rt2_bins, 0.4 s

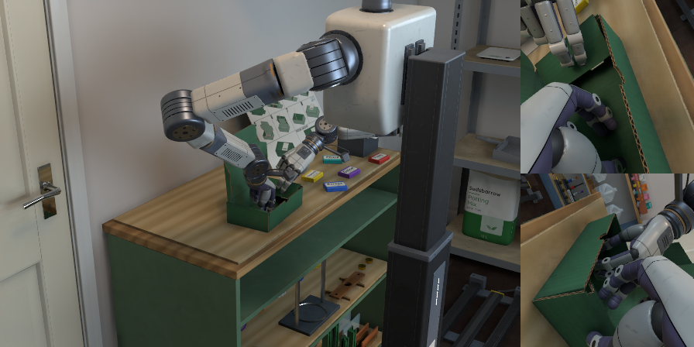R 374 -115 66, 47 27 -84, -21 96 19, 36, tips 16 22 124, 24 75 125, 6 71 125, -10 40 62, -21 39 56. L 358 20 28, 5 8 -100, -27 96 6, 31, tips 15 -24 124, 23 -70 125, 6 -71 125, -10 -40 66, -22 -39 60. Base. Camera -678 1542 903, 53 -76 -38, -82 -57 0

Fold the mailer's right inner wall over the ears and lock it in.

0 129 127 126 121 127 124 183 129 133 127 128 126 128 128 126 127 128 129 128 128 128 129 128 128 128 128 128 128 175 128 128 128 128 127 129 128 128 128 128 128 128 128 128 128 128 128 128
